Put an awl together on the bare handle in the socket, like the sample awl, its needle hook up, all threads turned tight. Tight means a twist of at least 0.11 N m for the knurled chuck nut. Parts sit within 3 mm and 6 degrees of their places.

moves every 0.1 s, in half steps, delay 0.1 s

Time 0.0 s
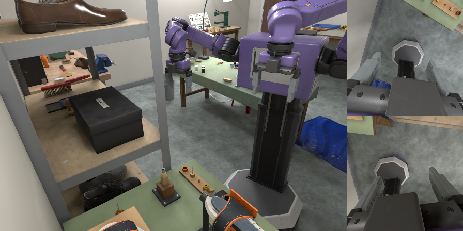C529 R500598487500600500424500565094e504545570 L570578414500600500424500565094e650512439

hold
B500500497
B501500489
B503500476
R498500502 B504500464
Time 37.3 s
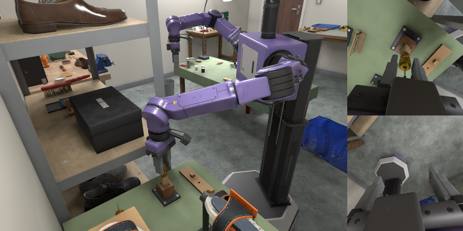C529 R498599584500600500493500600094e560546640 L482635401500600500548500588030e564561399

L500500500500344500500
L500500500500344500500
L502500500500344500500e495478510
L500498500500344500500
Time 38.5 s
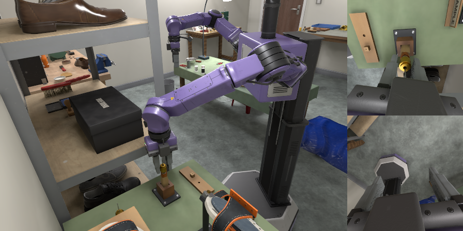C529 R498598584500600500493500600094e560545640 L482635401500600500412500453030e560548407

hold
L500498500500492500469
hold
hold
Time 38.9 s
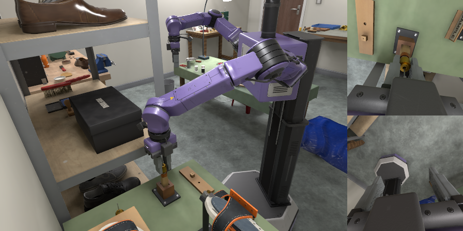C529 R498598584500600500493500600094e560545640 L482635401500600500418500443020e559547407

hold
L500500500500508500500
L500500500500546500500
L502500500500592500500
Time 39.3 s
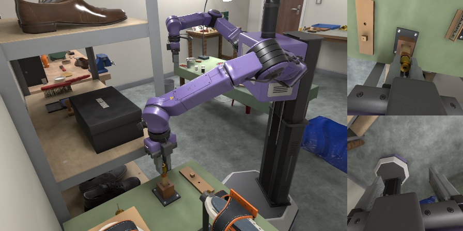C529 R498598584500600500493500600094e560545640 L482635401500600500415500447020e559547407

L502500500500628500500e517528475
L500500500500648500500
L500500500500652500500
L500500500500656500500e511532479
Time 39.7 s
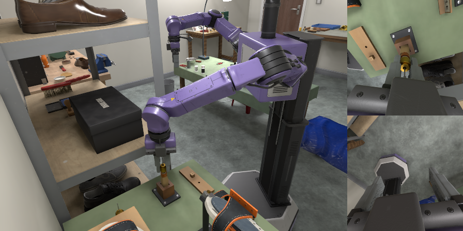C529 R498598584500600500493500600094e560545640 L482635401500600500401500516020e561552404

L502500500500656500500
L502500500500656500500
L502500500500656500500e505526486
L500500500500656498500
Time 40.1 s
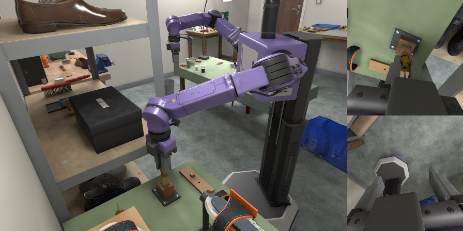C529 R498599584500600500493500600094e561546640 L482635401499600500438500578020e563555402

L500500500500656498500e503528490
L500500500500656498500
L502500500500656500500
L502500500500654500500e507526490
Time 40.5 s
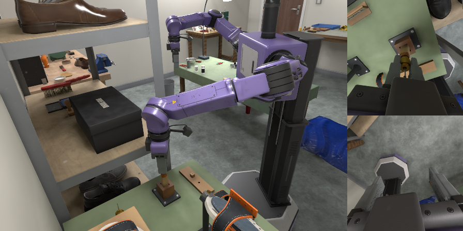C529 R498599584500600500493500600094e560545640 L482635401500600500517500599020e563559400

L502500500500656500500
L502500500498656500500
L502500498498656500500
L500500500498656500500
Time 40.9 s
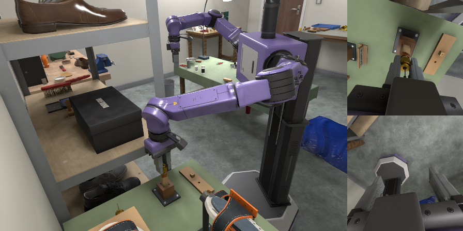C529 R498599584500600500493500600094e560545640 L482635401500600500584500554020e565562398

L500500500498656500500e500518496
L500500498500656500500
L500500498500656500500
L500500498500656500500e502518496
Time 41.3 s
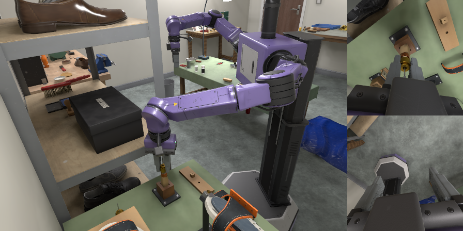C529 R498599584500600500493500600094e560546640 L482635401500600500593500463020e565566398

L500500500498656500500
L500500500498656500500
L500500500500656500500e506520496
L500500500500648500500
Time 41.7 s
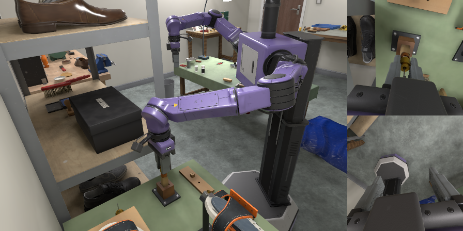C529 R498598584500600500493500600094e560545640 L482635401500600500535500406020e565568397

L500500498500608500500
L502500498500564500500
hold
hold
